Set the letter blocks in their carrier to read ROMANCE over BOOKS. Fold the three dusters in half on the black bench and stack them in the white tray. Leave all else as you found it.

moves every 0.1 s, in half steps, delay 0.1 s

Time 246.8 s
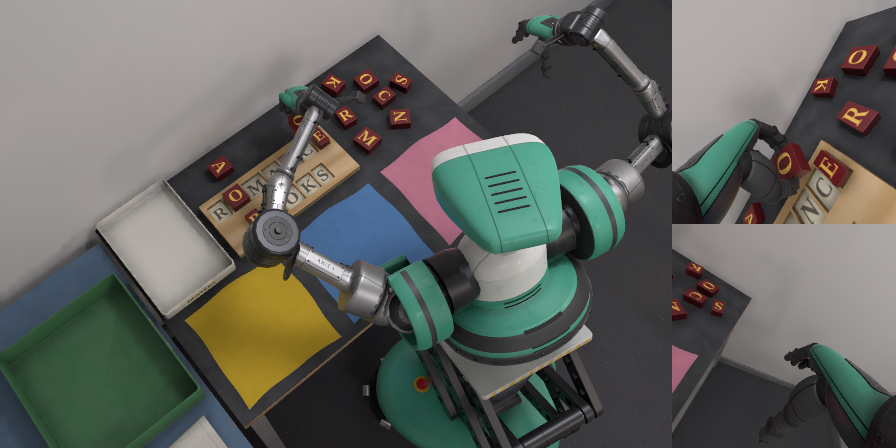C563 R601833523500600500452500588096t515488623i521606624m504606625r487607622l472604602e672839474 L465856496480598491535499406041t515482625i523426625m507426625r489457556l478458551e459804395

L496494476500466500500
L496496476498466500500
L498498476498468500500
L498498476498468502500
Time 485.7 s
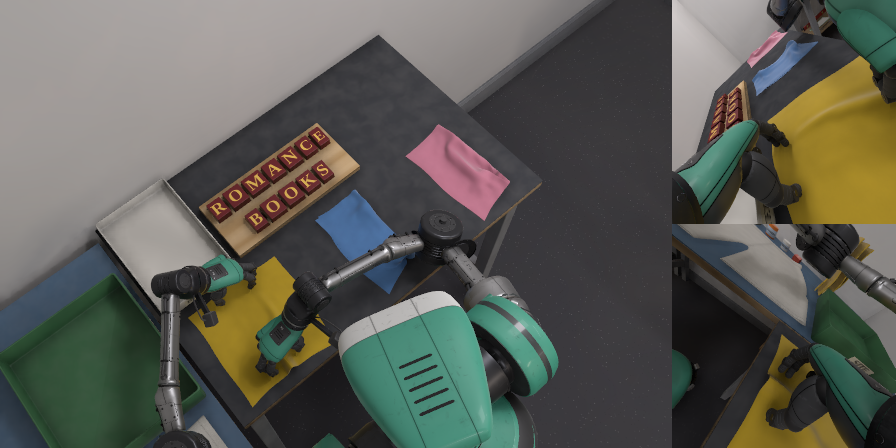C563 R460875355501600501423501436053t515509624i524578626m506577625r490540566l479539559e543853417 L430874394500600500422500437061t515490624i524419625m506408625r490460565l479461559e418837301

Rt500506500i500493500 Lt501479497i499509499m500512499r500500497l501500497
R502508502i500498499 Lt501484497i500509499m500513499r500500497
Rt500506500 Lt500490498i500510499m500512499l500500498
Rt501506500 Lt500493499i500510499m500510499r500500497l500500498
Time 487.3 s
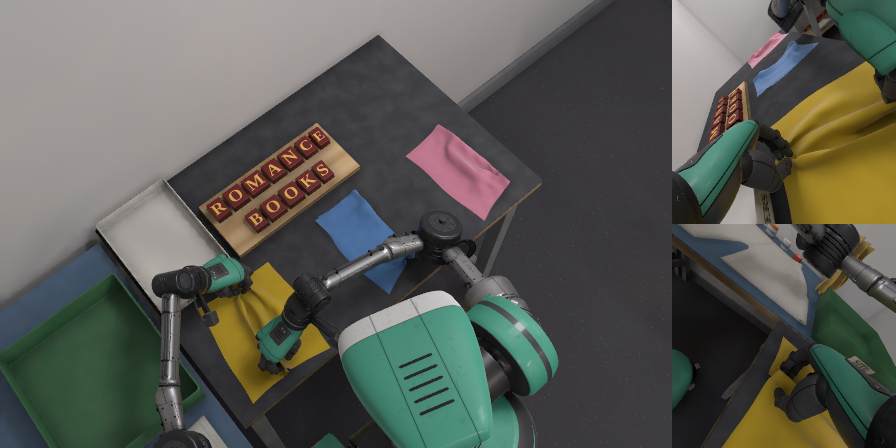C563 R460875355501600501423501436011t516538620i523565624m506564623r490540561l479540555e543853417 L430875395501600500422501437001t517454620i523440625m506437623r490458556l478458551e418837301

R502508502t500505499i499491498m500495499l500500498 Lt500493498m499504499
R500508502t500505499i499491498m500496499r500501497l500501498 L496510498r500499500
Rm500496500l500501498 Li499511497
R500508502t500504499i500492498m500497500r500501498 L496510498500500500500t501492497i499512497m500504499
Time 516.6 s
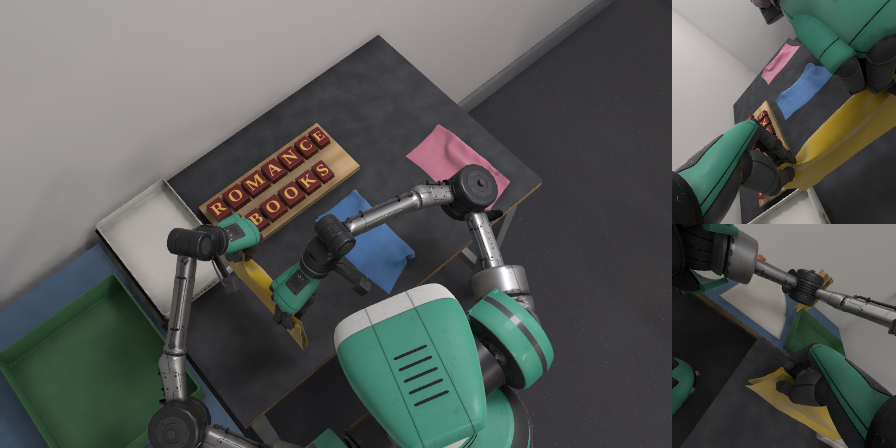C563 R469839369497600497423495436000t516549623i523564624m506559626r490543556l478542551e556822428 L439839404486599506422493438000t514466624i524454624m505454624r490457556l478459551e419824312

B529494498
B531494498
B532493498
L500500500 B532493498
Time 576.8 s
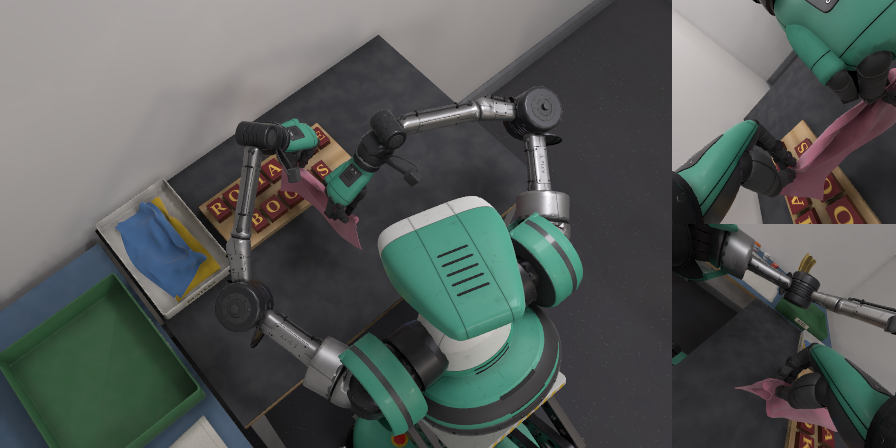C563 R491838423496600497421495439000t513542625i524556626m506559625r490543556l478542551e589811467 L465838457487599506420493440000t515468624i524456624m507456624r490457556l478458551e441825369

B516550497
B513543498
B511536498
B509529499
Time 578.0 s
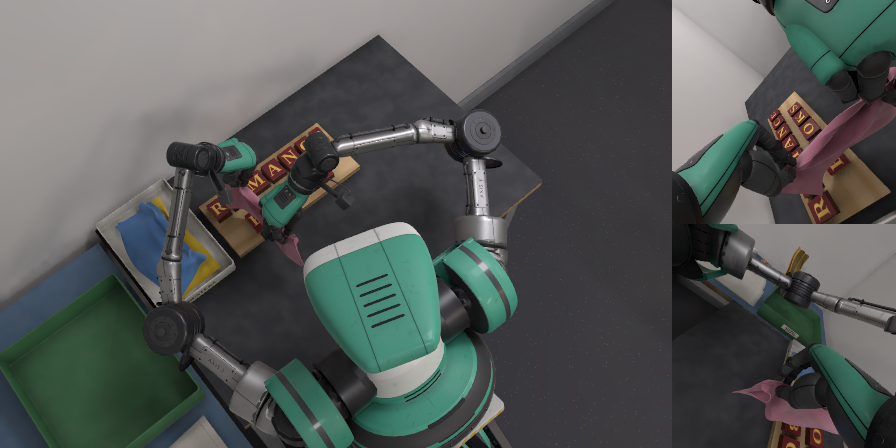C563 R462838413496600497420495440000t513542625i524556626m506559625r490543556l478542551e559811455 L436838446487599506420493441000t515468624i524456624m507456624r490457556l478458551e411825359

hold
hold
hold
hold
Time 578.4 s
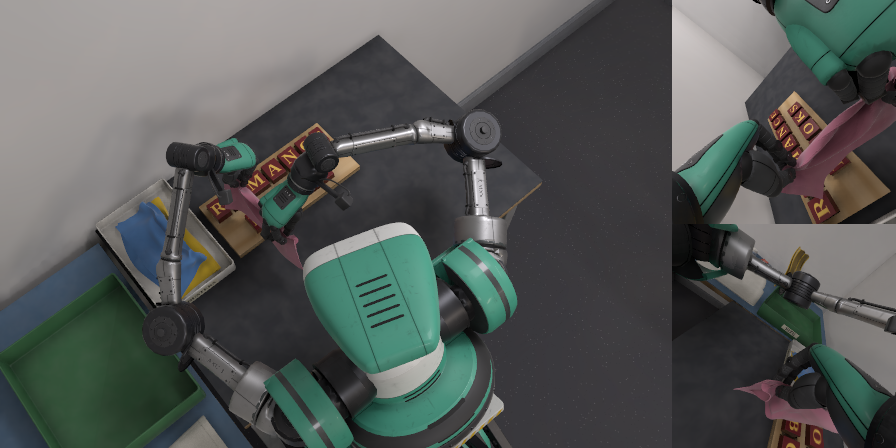C563 R462838413496600497420495440000t513542625i524556626m506559625r490543556l478542551e559811455 L436838446487599506420493441000t515468624i524456624m507456624r490457556l478458551e411825359

hold
hold
hold
hold
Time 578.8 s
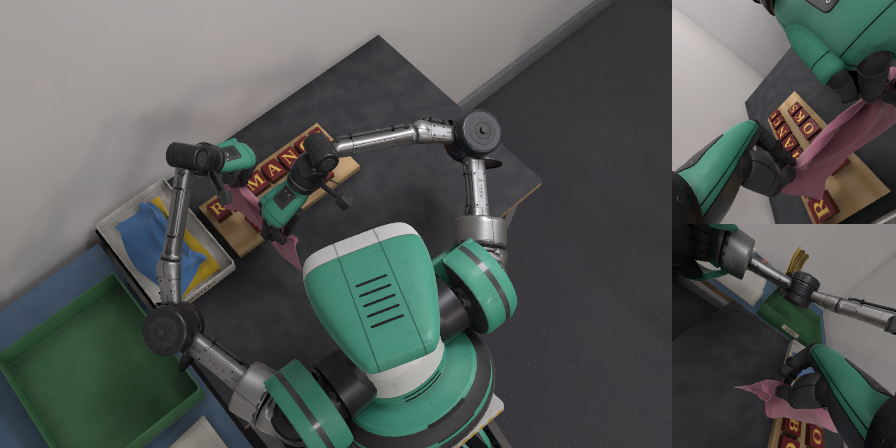C563 R462838413496600497420495440000t513542625i524556626m506559625r490543556l478542551e559811455 L436838446487599506420493441000t515468624i524456624m507456624r490457556l478458551e411825359

hold
hold
hold
hold
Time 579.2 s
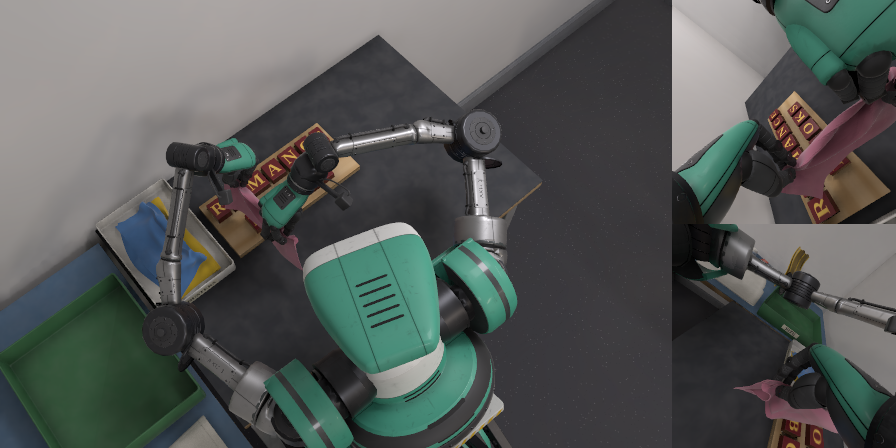C563 R462838413496600497420495440000t513542625i524556626m506559625r490543556l478542551e559811455 L436838446487599506420493441000t515468624i524456624m507456624r490457556l478458551e411825359

hold
hold
hold
R490498499 L490498499
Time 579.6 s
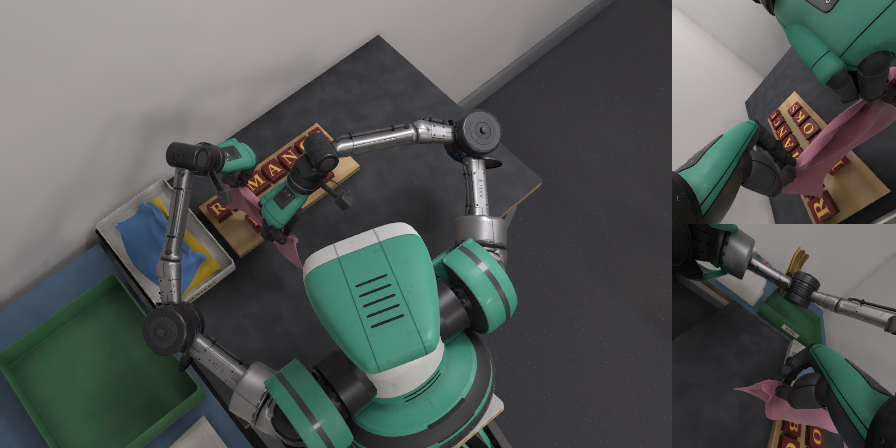C563 R462838413496600497420495440000t513542625i524556626m506559625r490543556l478542551e559811455 L436838446487599506420493441000t515468624i524456624m507456624r490457556l478458551e411825359

R480498495498500502500 L480498495502500502500
R465500492498498502500 L465498492
R457498493498498504500 L457498491502498504500
R451496493496498504500 L451498491502498504500
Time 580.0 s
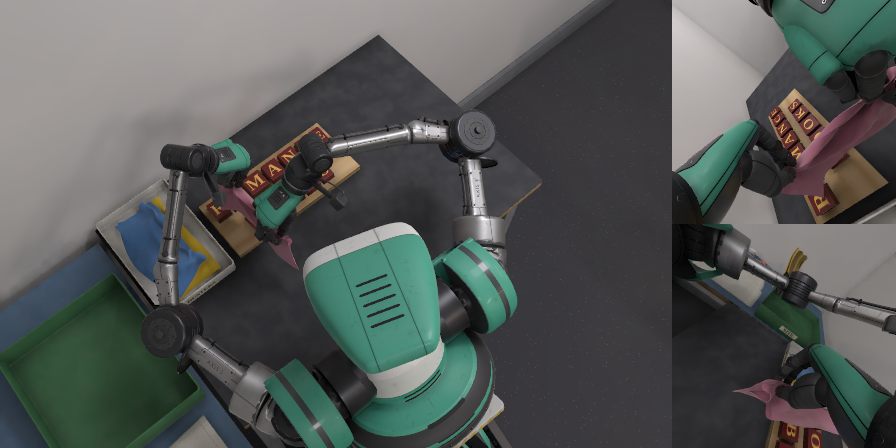C563 R458837412495600496421494439000t513542625i524556626m506559625r490543556l478542551e555812455 L432837445486599507420493441000t515468624i524456624m507456624r490457556l478458551e410826357

R449496492496498504500 L449498492504500504500
R449498492496500504500e455496491 L449498490504500504500
R449498492496500504500e461496491 L447496490504498504500
R449496492496498504500 L449496492504498506500
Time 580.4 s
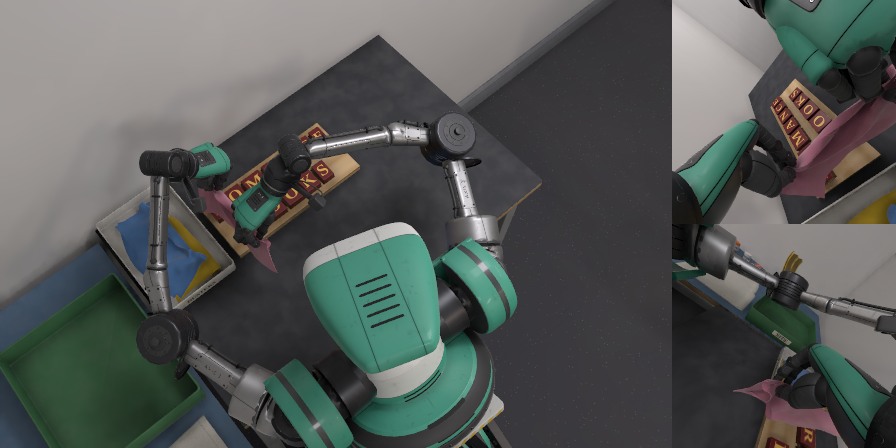C563 R447837410493600494422491439000t513542625i525556626m506559625r490543556l478542551e546812454 L421837444484598509420493440000t515468624i524456624m507456624r490457556l478458551e408826354

R449498492496498504500 L449496490
R449498492496498506500 L449498490502498504500e495492486
R449498492 L449498492502498504500
R449498492498500504500 L449498492504500504500
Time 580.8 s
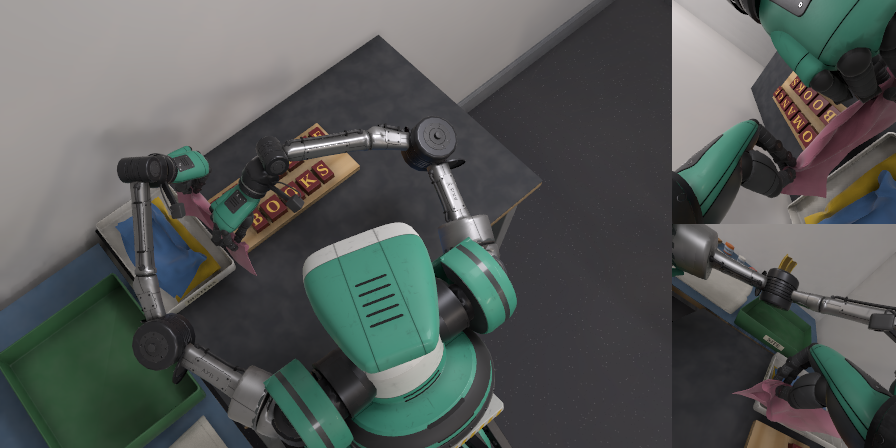C563 R435837409490599491423487438000t513543625i525556626m506559625r490543556l478542551e536812451 L409837442481597511422492439000t515468624i524456624m507456624r490457556l478458551e407825352

R449502492496500504500 L449500492504500504500
R449502494496500504500 L449502492502500506500
R449502494498500504500 L449502494502500506500
R449502494498500504500 L449502494502500504500
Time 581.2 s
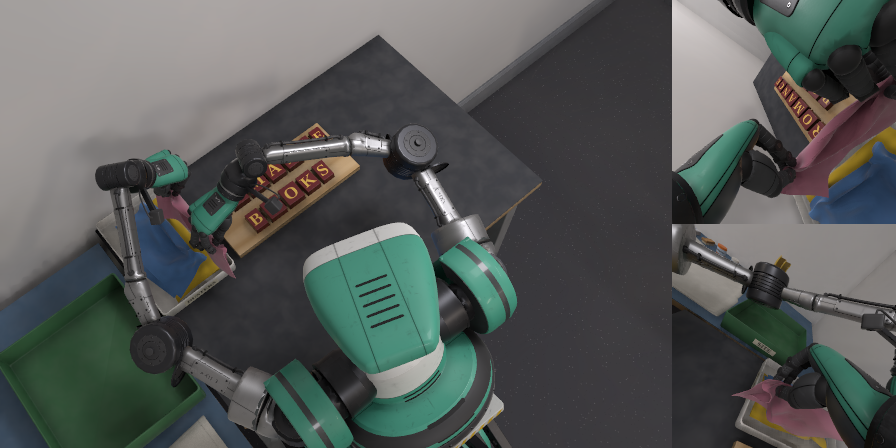C563 R424837407488599489424484438000t513543625i525556626m506559625r490543556l478542551e526814447 L398837440478597514422491438000t515468624i524456624m507456624r490457556l478458551e406825350

R449504494498500504500e460502475 L449502492502500504500
R449504494496502504500e458502473 L449504494502500504500
R447502494496502504500e462508471 L449504494504500504500
R449502494498500504500e455506465 L449502494
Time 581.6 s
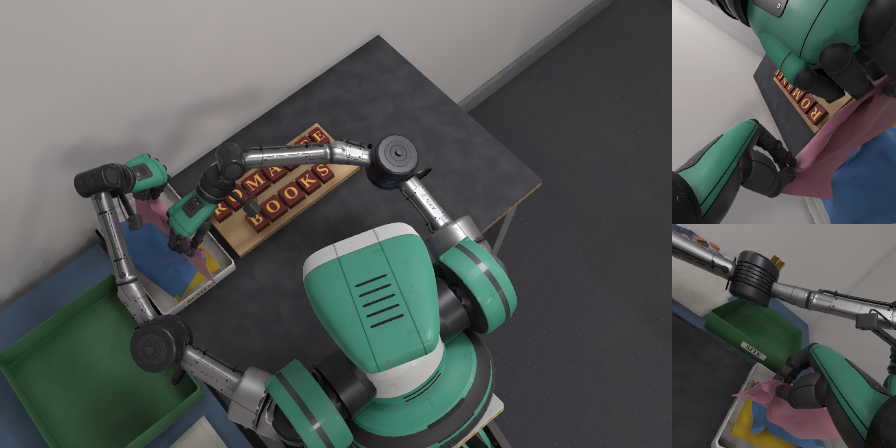C563 R412838406486598487424481438000t513543625i525556626m506559625r490543556l478542551e517815442 L386838439476596515422490438000t515468624i524456624m507456624r490457556l478458551e407824351

R449504494498500504500e459500463 L449504492502500504500
R453504493e467494462 L455502493502500504500
R462504495498502504500e470498468 L462502495502500504500
R472500496 L472498496
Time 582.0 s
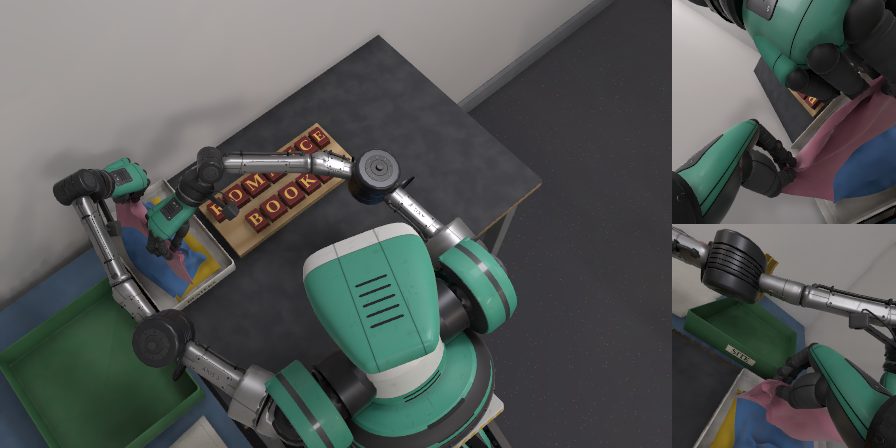C563 R401839404483598485424478438000t513543625i525556626m506559625r490543556l478542551e507815433 L376839438474595518422490438000t515468624i524456624m507456624r490457556l478458551e408821353

R480500497 L482500497
R488502499500500502500 L488500499500500502500
R492500499 L492500499
L496500500
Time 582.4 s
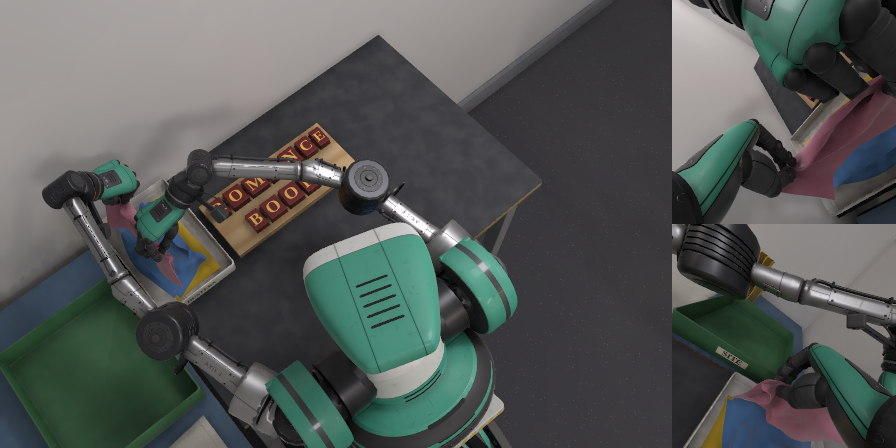C563 R396839404482597485425476439000t513543625i525556626m506559625r490543556l478542551e503816429 L371839437473594518422490438000t515468624i524456624m507456624r490457556l478458551e410819356

hold
hold
hold
R500500500
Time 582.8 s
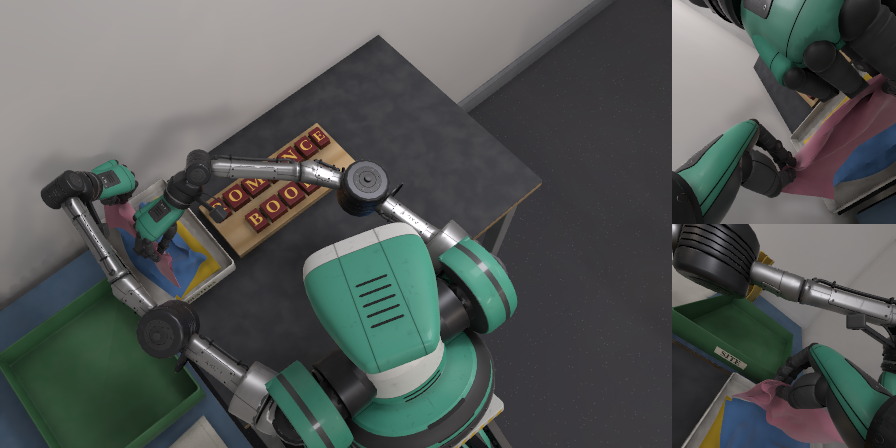C563 R396839404481597485425476439000t513543625i525556626m506559625r490543556l478542551e503816428 L370839437473594518422489438000t515468624i524456624m507456624r490457556l478458551e411818356

hold
hold
hold
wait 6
R496506496496500502500 L498504496500500502500
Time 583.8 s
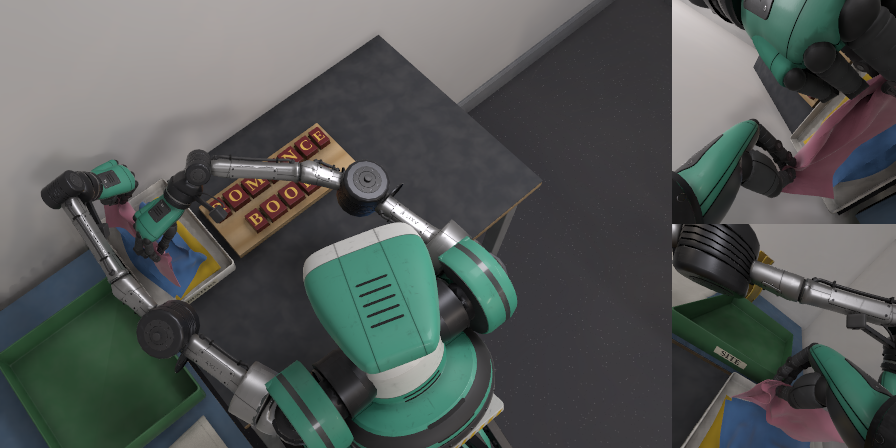C563 R396839404481597485425476439000t513543625i525556626m506559625r490543556l478542551e503816428 L370839437473594518422489438000t515468624i524456624m507456624r490457556l478458551e411818356

R489512491494500506500 L493510492498500504500
R487514489495500508500 L489514491
R487514491494500506500 L489512491498500502500
R489520493494500506500 L491516493496500504500
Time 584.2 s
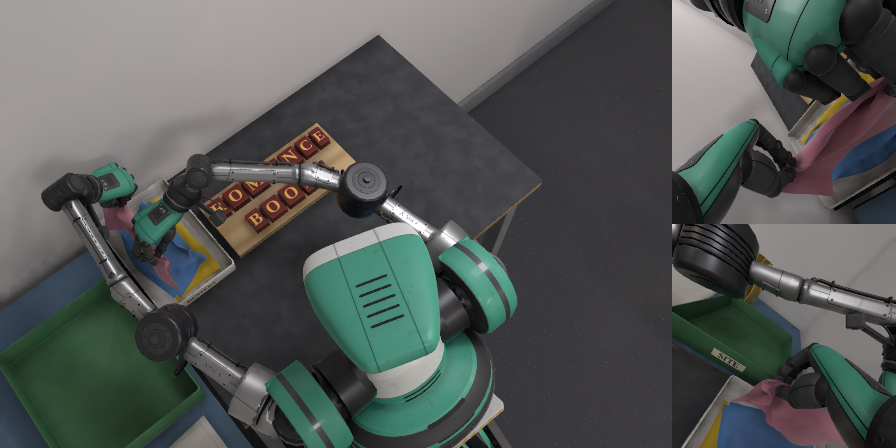C563 R394841402478596482426472439000t513543625i525556626m506559625r490543556l478542551e502819429 L369841436471594518422487438000t515468624i524456624m507456624r490457556l478458551e409820355

R491526493495500508500 L494520494496500504500
R492528495493502509500 L496524494496500504500
R494526496494502506500 L496524494
R502524502496500504500 L500520500498500504500
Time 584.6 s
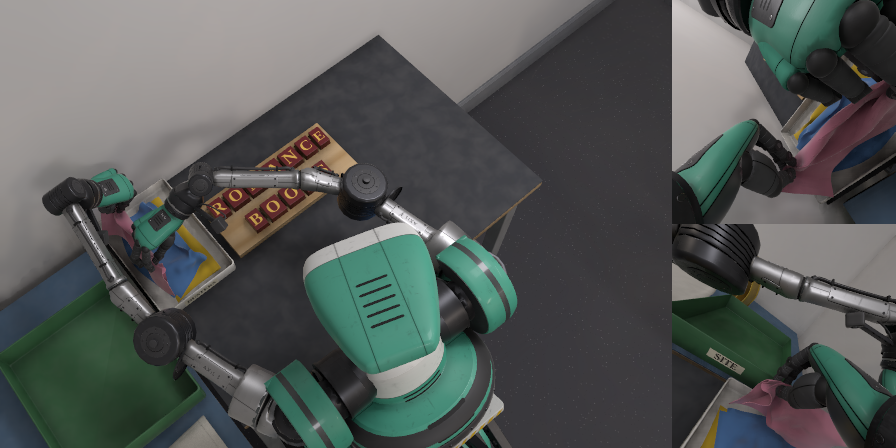C563 R391846400473594478428465441000t513543625i525556626m506559625r490543556l478542551e503824430 L367845434468594515423484439000t515468624i524456624m507456624r490457556l478458551e408822353

R511520507498500504500 L508518505496500504500
R517518511 L513518509
R519518513498500502500e520508525 L515518509498500502500
R517520513 L515522511498500504500
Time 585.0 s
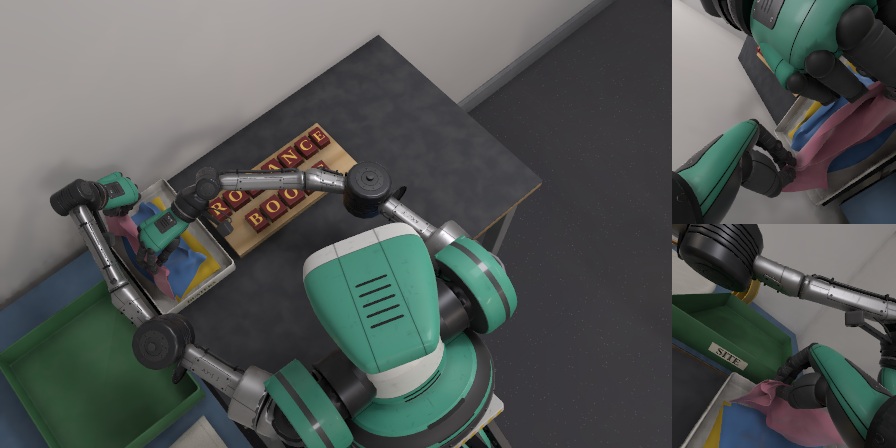C563 R393851401470592476428462442000t513543625i525556626m506559625r490543556l478542551e505828434 L368850435466593513423480439000t515468624i524456624m507456624r490457556l478458551e407825352

R519520515 L517524513496500504500
R521520517498500502500 L519522515496500504500
R521520517 L519522515e498502500
R519518515 L517518513498500502500e500502500
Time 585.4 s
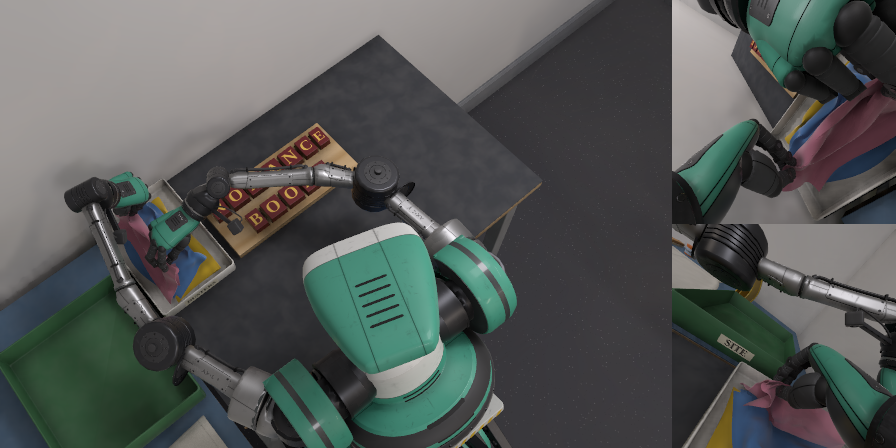C563 R397855404469592475429460442000t513543625i525556626m506559625r490543556l478542551e510830439 L371855438463592511424477439000t515468624i524456624m507456624r490457556l478458551e407828352

R515516511 L515514509498500502500
R515516511498500502500 L515516511498502502500
R515514513 L515516511
R517514513 L515516511498500502500
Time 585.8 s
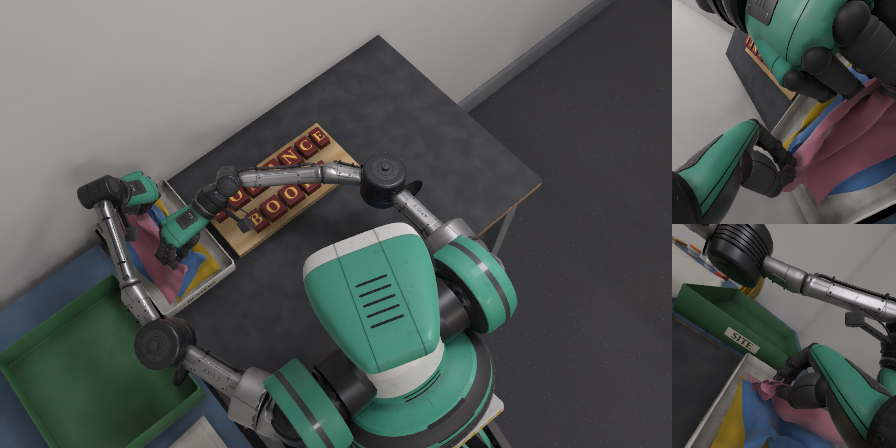C563 R400860407468591474429459442000t513543625i525556626m506559625r490543556l478542551e514834442 L374859440461592510424474440000t515468624i524456624m507456624r490457556l478458551e407829353

R515514511 L515514511
R513512509 L513512509498500502500
R513508509 L511508509
R513506509 L511506507500500502500
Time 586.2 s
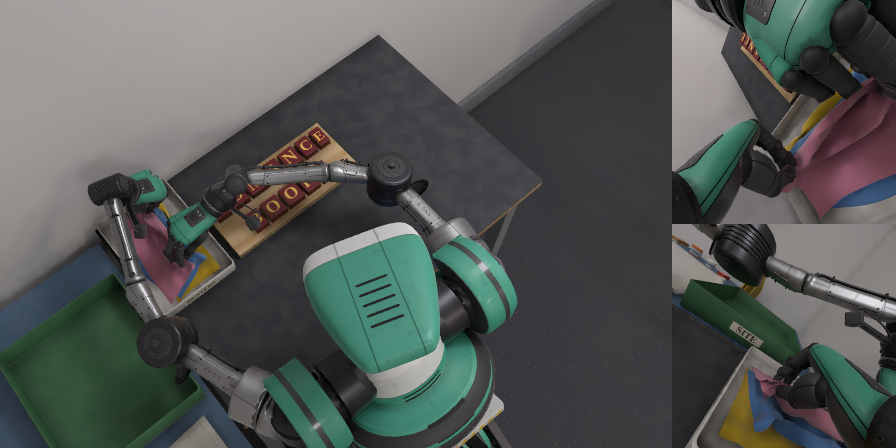C563 R403863410468591473430458443000t513543625i525556626m506559625r490543556l478542551e518836445 L377862443460591509424472441000t515468624i524456624m507456624r490457556l478458551e408831354

R511506507 L511508507
R511508507 L511508507
R511508509e513500507 L511508507
R511508509e513500507 L511508507498500502500
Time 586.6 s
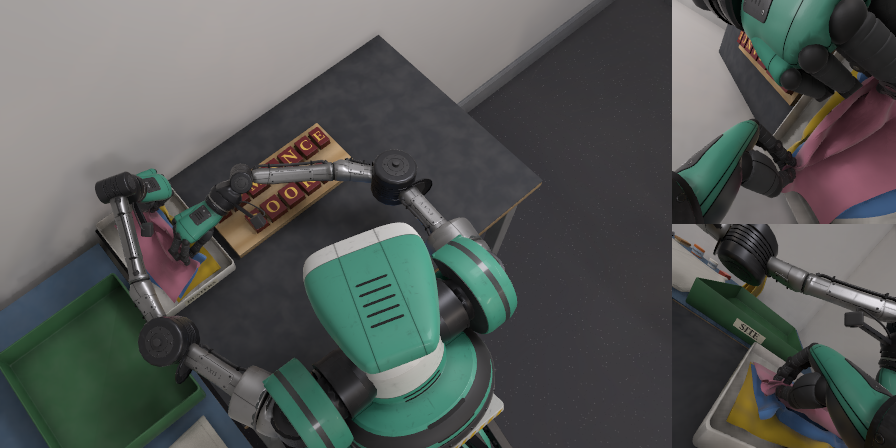C563 R406864412468591473430458443000t513543625i525556626m506559625r490543556l478542551e520837446 L380864445459591509425472441000t515468624i524456624m507456624r490457556l478458551e408832354

R511506507e511502507 L511506507
Re508504503 L508502505
R502500502
hold
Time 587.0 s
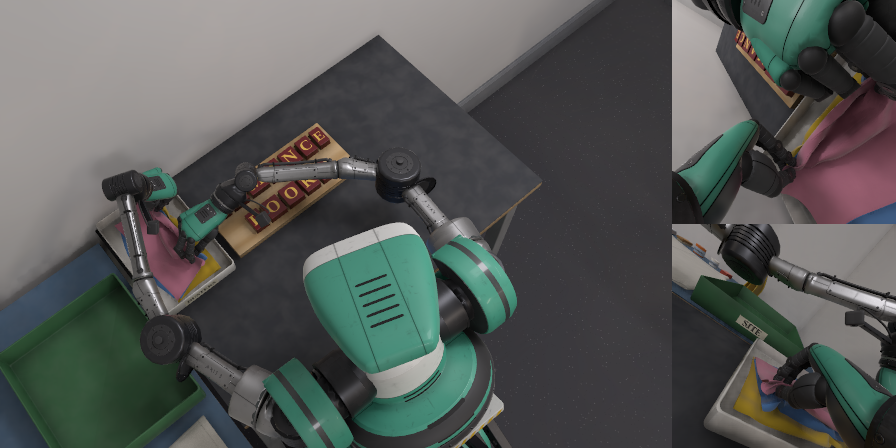C563 R408866413468591473430458443000t513543625i525556626m506559625r490543556l478542551e522838448 L381866446458591508425470441000t515468624i524456624m507456624r490457556l478458551e408832355

hold
L500500500
hold
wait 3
R500500498
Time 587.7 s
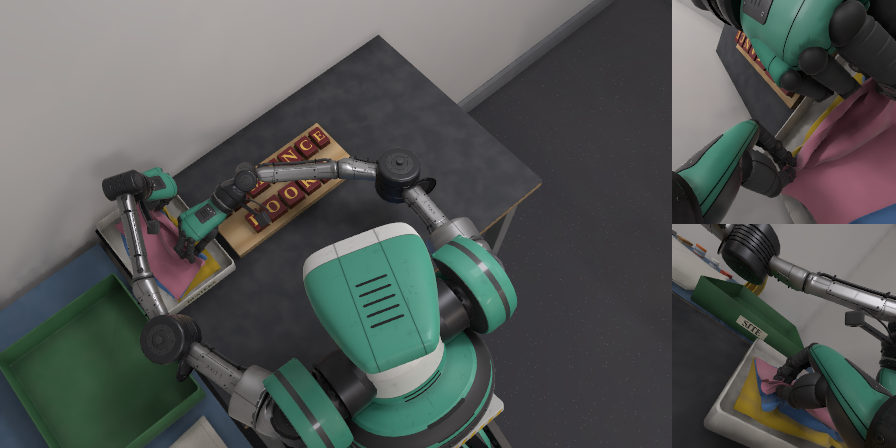C563 R408866413468591473430458443000t513543625i525556626m506559625r490543556l478542551e522838447 L381866446458591508425471441000t515468624i524456624m507456624r490457556l478458551e409832355

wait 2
R500498500
hold
Rt503517492i497491496m500492496r500500501l500500501 Lt502483494i497504498m499503497r499500501
Rt502503497i499500498m500500498r500499502l501499503 Lt501493498i500493501m500492500r499500503l501502502
Rt502487500i499510500m500508500r500499505l501498507 Lt500504500i501480502m500479502r500502508l501502506
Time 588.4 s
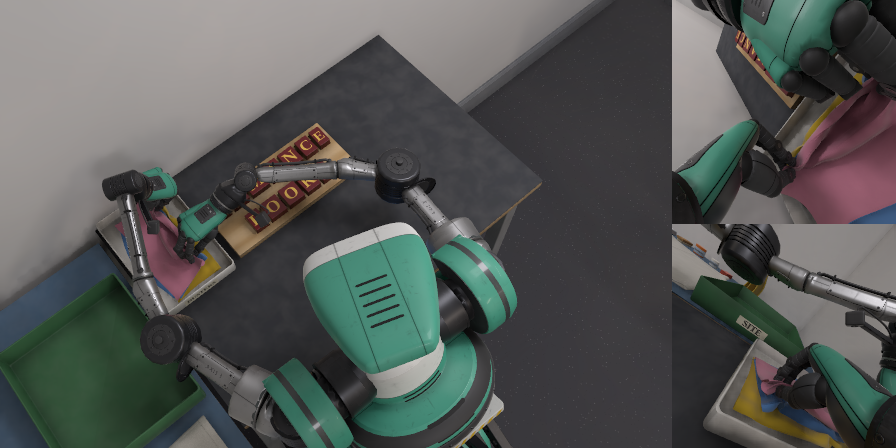C563 R407866413468591473430458443000t513543624i524556626m506559625r490543556l478542551e522838447 L381866446458591508425471441000t515468624i523455624m507456623r490457556l478458551e409832355

Rt502481500i500514500m500511500r500498505l500498505 Lt500509501i502476502m500477502r500501506l500501505
Rt501479501i500513500m500510501l500499503 Lt500512501i500483499m499480501l500501503
Rt500489500i500506500r500500502l500500502 Lt500507501i499489499m499490500r500500502l500500502
Rt500497500m500501500r500500502 Lm500496500r500500502
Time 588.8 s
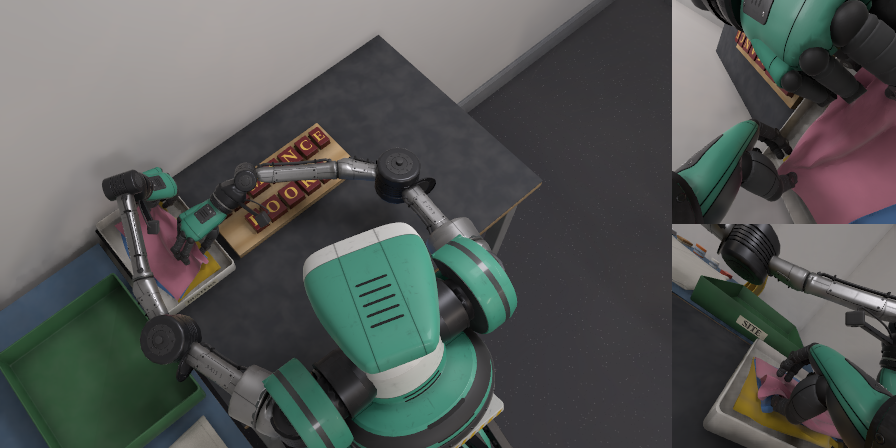C563 R407866413468591473430458443031t515524624i524570625m506570625r490541562l478540557e522838447 L381866446458591508425471441029t515476624i524433625m507431625r490459563l478461557e409832355

Rr500500502l500500502 Ll500500502
Rr500500502 Lr500500502l500500502
Rr500500502 Lr500501501
R502498500 L502498500r500501501
R504498504502500500500r500499501 L504496504
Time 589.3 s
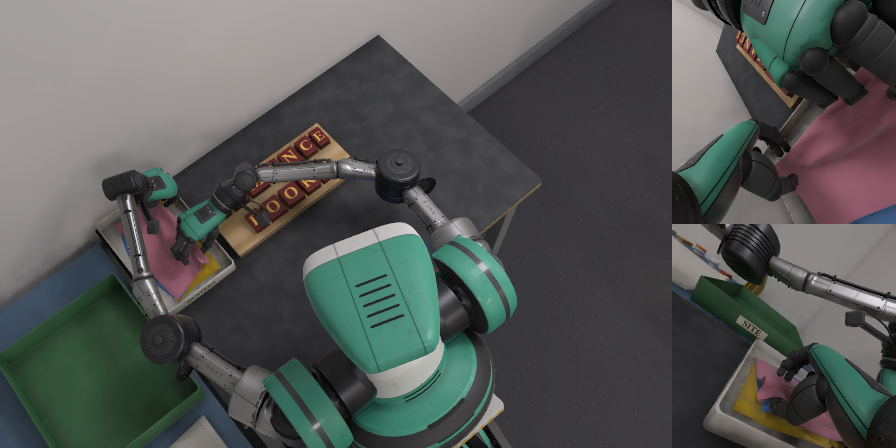C563 R408866413468591473430458443032t515523624i524570625m506570625r490541565l478539559e522838447 L382866446458591508425471441033t515477625i523430625m507429625r490459566l478461559e409832355

R508498505504500496500r500499501 L509494507l501500500
R515498509506500494500 L513490509
R517494511506500494500 L513486507
R515488509506500494500 L511480507502500496500
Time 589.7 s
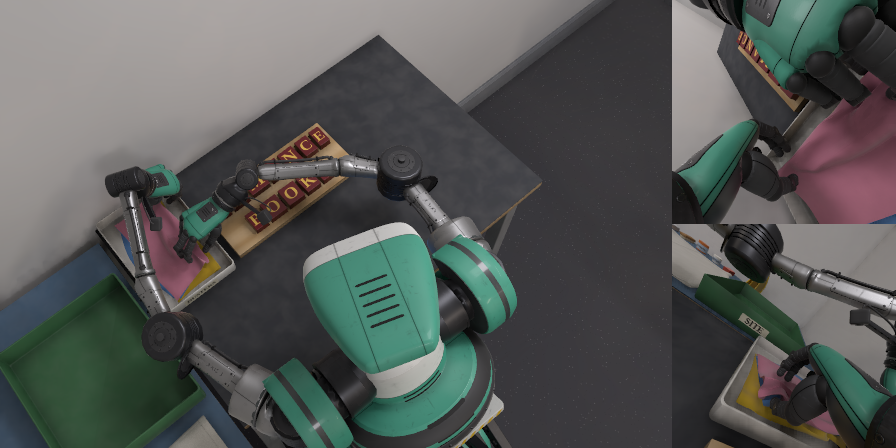C563 R410866415471593476428462441032t515523624i524570625m506570625r490540566l478539559e523836448 L383864448458591508425471441033t515477625i523430625m507429625r490460566l479461559e409832356

R511482507507500491500 L508478505504500494500
R506480504507500491500 L506478504506500494500
R504478502505500492500 L502478502506500494500
R504476502505498492500 L500478500506500494500
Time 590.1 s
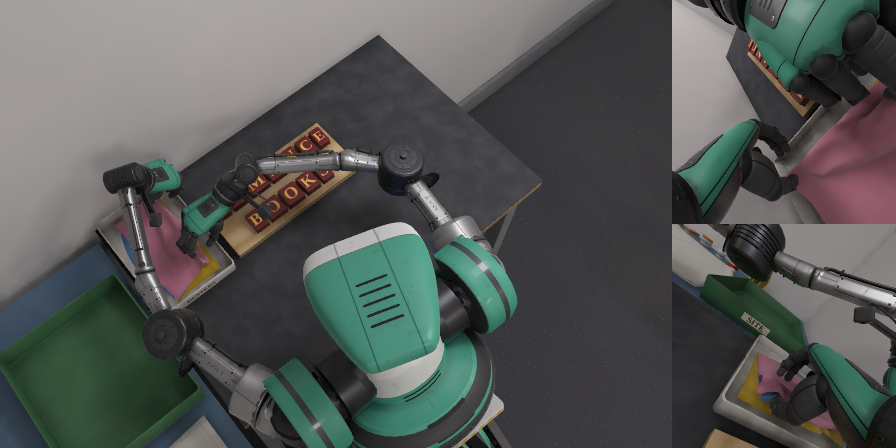C563 R412862417476595481426469440032t515523624i524570625m506570625r490540566l478539559e523831448 L385860449462592511424476440033t515477625i523430625m507429625r490460566l479461559e410830358

R502474500507498491500e489466491 L500478498506500494500
R500472496508500493500 L498478498506500494500
R498472496506500494500 L498478498506500494500
R498474496504500494500 L500482498504500496500
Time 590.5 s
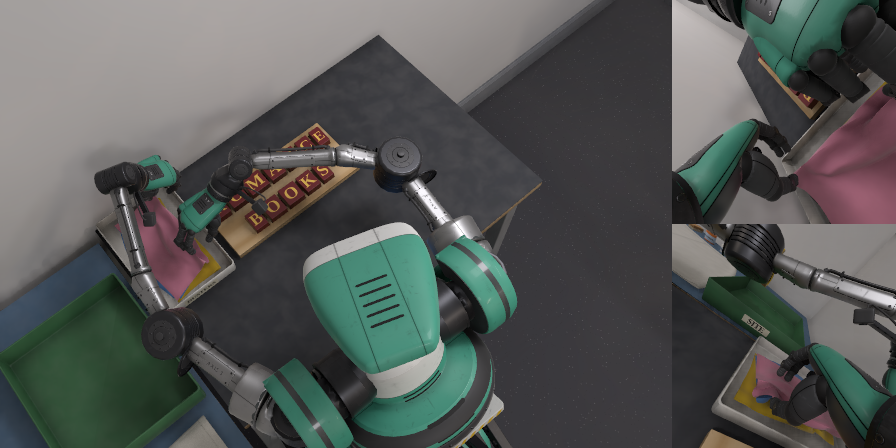C563 R412857417482597485425477439032t515523624i524570625m506570625r490540566l478539559e521825447 L385855449467593514423482439033t515477625i523430625m507429625r490460566l479461559e410829357

R498478496504500496500 L498486498504500496500
R500484498 L498488498
R500490500502500498500 L500490498502500498500
R500494500
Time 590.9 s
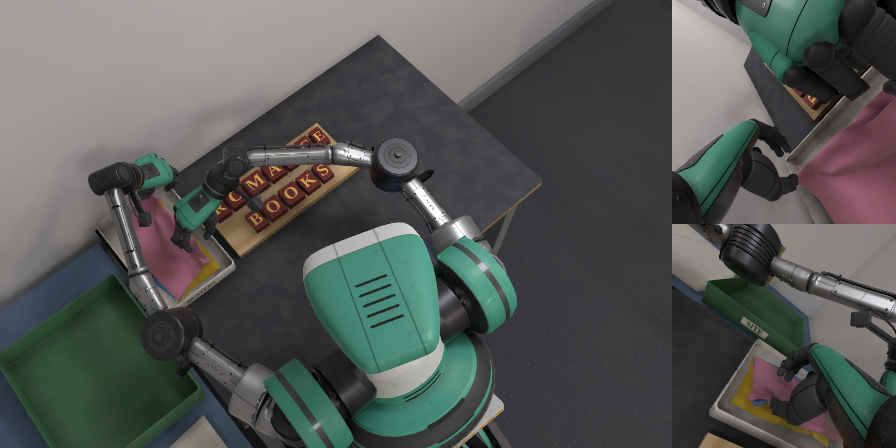C563 R412853417485598487424480438032t515523624i524570625m506570625r490540566l478539559e519822445 L385853449470594516422485439033t515477625i523430625m507429625r490460566l479461559e410828357

R500496498
R500498498
hold
hold
R498502496t500504500i500495500m500495500 L496500496t500494500i500504501m500504501
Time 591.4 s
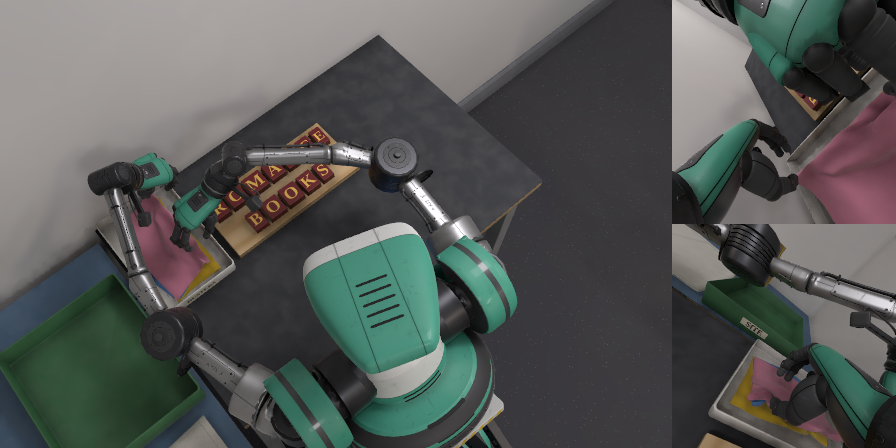C563 R412852417485598488424481438032t515523624i524570625m506570625r490540566l478539559e519821445 L385852449470594517422486439033t515477625i523430625m507429625r490460566l479461559e410828357

R493504490 L490500495
R487506485498500502500t500504500i500494500 L483502491502500500500i500505500m500505500
R485506481496500504500t500504500i500494500m500495500 L479504489502500502500t500495500i500507500m500506500
R484510479496500504500i500494500 L475508490t500496500i500507500m500506500
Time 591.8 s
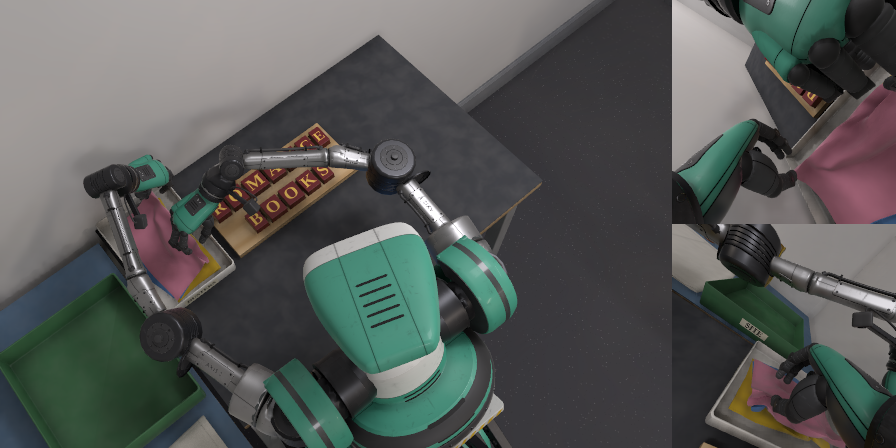C563 R410853414484598487424479438023t515527624i524565626m506566625r490540566l478539559e517822444 L382853447470594517422486439022t515472625i523434626m507434626r490460566l479461559e409828356

R484512479496500504500t500503500i500494500m500495500 L475510490t500496500i500506500m500506500
R483516481t500504500i500494500m500495500 L477512492502500502500t500495500i500507500m500506500
R485518483498500504500i500494500m500495500e487506493 L477516492t499495500i500507500m500506500
R487518485t500504500i500494500m500495500 L481516493t499495500i500507500m500506500
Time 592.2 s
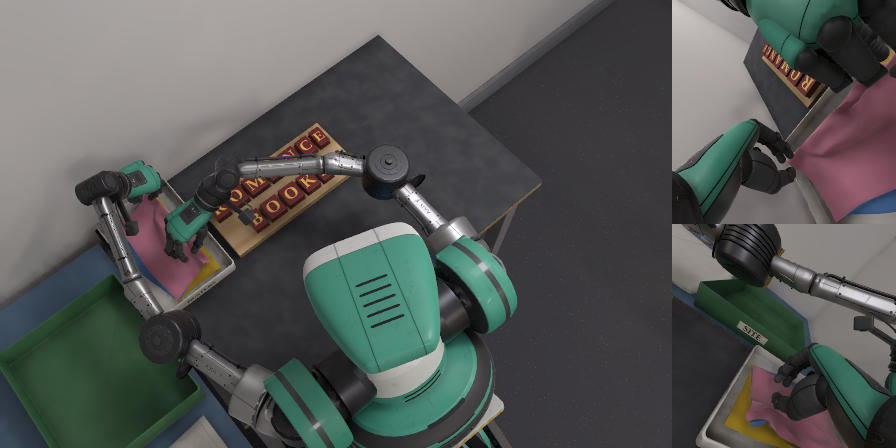C563 R406857410482597485425476439012t515532624i524557626m506559625r490540566l478539559e515825442 L377855446469593518422486439009t516466625i523443626m507441626r490460566l479461559e409829356

R491516487t500504500i500494499m500495500 L486514497502500500500t500495500i500506499m500506500
R493514490t499504500m500495500 L490512499502500502500t500495500m500505500
R496510494498500502500t499504500m500495500 L494508498t500495499
R498506496t500504500i500499500 L496504498i500502499m499503498
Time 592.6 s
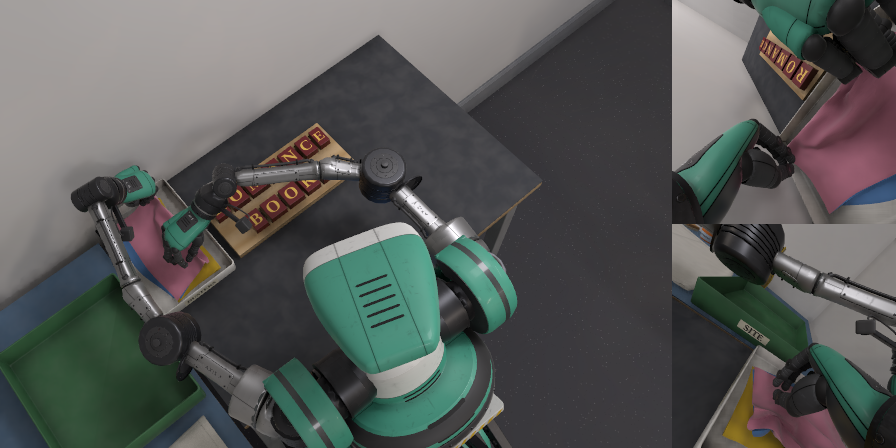C563 R404860408481597484425475439001t515536624i524551625m506553625r490540566l478539559e513826441 L374859445468593519423486438000t515461625i523449625m507448626r490460566l479461559e408830355

R500502496t500504500 Lt501490496i499505498m499506497r500500498l500500498
R500500498t500505500 L500500500t501490496r500500497
Rt500503500i500501500 Lt501496499i499502500m500502500r500500497l501500497
Rt501505498i499497499m500497498l501500500 Lm500501499r500500497l501500498
